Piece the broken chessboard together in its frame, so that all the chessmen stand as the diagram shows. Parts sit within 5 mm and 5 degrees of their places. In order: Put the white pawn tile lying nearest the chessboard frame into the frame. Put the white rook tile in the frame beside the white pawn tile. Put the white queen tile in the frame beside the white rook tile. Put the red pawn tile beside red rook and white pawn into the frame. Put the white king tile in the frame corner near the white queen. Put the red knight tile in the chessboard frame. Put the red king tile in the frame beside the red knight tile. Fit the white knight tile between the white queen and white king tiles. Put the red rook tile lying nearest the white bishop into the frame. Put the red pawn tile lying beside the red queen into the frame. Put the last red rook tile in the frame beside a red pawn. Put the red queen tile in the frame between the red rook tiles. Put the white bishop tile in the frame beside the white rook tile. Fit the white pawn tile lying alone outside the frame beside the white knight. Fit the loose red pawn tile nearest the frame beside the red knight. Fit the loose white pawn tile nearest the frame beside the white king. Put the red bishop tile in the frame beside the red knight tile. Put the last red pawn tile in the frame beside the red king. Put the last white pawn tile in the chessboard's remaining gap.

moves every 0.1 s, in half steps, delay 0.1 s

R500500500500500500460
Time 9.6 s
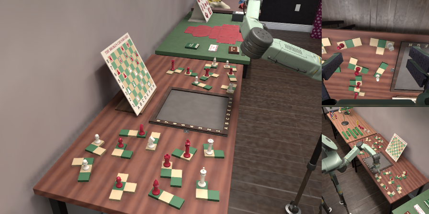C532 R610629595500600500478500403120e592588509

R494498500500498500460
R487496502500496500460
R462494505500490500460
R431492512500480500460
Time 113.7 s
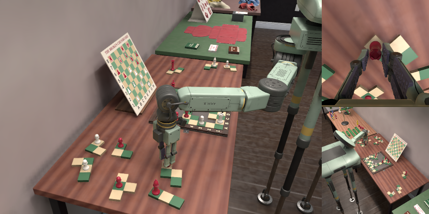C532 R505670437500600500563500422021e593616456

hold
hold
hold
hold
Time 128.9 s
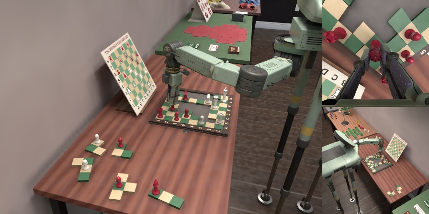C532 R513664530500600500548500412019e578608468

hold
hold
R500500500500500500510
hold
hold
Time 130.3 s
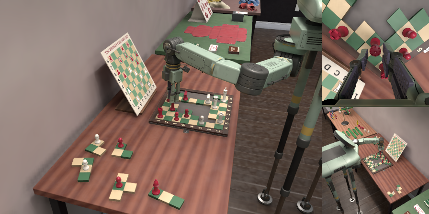C532 R513656530499600500548500412029e579603468

R522444540500498500507
R536468570500496500500
R550486596500496500500
R557496609500494500500
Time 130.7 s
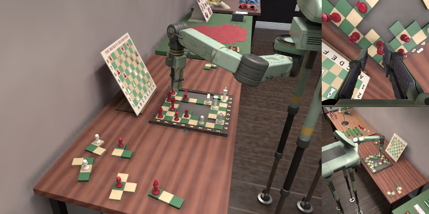C532 R519646541499600500550500413036e575597473

R561500613500494500500
R561500613501494499500
R562500616501494499500
R560500614501494499500
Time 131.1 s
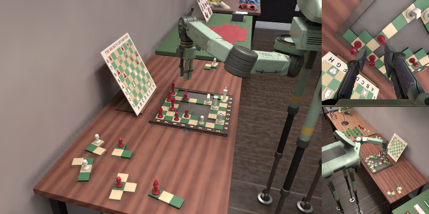C532 R532646566499600499554500416036e567593485

R562500616501494499500
R562500616501494499500
R560502611501494499500
R562500616500494500500
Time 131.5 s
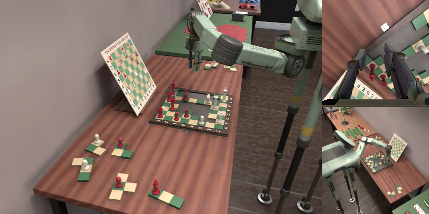C532 R544646587500600499557500418036e560590499

R560500614501494501500
R560500611503496500500
R563502614503496500500e481512614
R559506613501494499500e485526618
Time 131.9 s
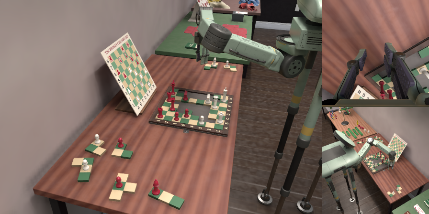C532 R559646615499600499561500421036e553588529

R560516614501494499500e495522619
R562524616501494501500
R561530613501494501500
R560534611503494500500
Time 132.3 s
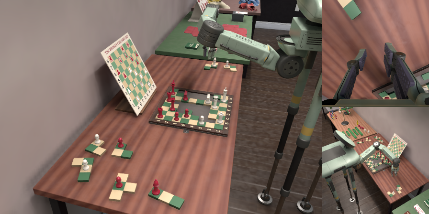C532 R570649637500600499564499423036e553591549

R554534606503496500500
R547530593503496500500
R536522572503496500500
R521514542
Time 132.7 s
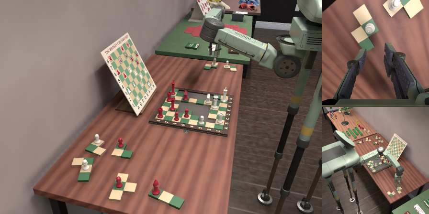C532 R584656662500600499567499426036e561595576

R508506518
hold
hold
R499500499500500500500
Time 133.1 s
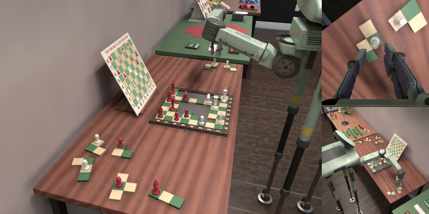C532 R586657666500600500568500426036e562596578

hold
R499508501
R499522501
R499536501
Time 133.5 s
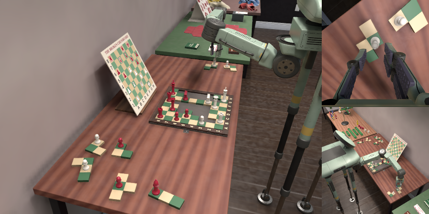C532 R585659666500600500568500426036e562596578

R500546500
R500544500500500500492
R500536500
R500524500
